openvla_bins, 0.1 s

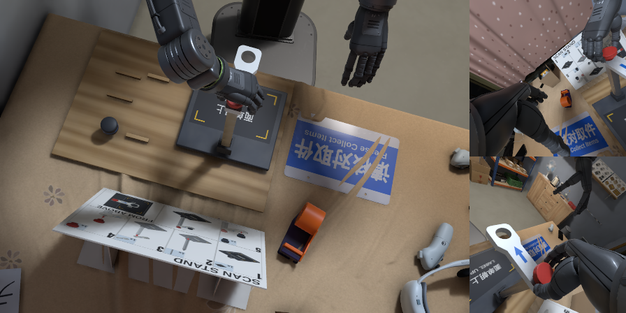R 3 -117 913, -9 30 95, 100 1 9, 40, tips 13 13 104, 18 66 105, 4 65 105, -11 66 102, -23 67 92. L 217 -188 887, -9 30 95, 8 -95 31, 81, tips 13 10 103, 18 -89 104, 3 -90 105, -11 -90 102, -24 -88 86. Base. Camera 1164, 9 -30 -95

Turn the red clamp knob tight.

128 128 128 128 128 128 126 128 128 128 128 128 128 128 128 128 128 128 128 128 128 128 128 128 128 128 128 128 255 128 128 128 128 128 128 128 128 128 128 128 128 128 128 128 128 128 128
